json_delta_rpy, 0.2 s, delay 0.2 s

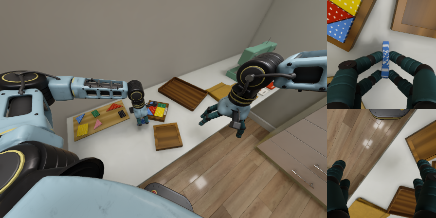R 409 -83 245, 0 0 -100, 0 100 0, 112, tips 19 -66 131, 19 66 131, -19 66 131, -19 -66 131. L 405 274 79, 0 1 -100, -76 -65 0, 6, tips 19 18 130, 19 -4 129, -19 -4 129, -19 17 130. Base. Camera 125 31 598, 60 25 -76, 38 -92 0

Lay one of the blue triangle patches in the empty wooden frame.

{"right": {"position": {"x": 0.2, "y": -0.4, "z": -0.1}}, "left": {"position": {"x": 5.6, "y": -41.8, "z": -2.4}, "rotation": {"roll": 0.0, "pitch": -0.1, "yaw": -14.3}, "grip": 0.00, "index": {"index_x": 0.0, "index_y": -1.2, "index_z": 0.5}}}
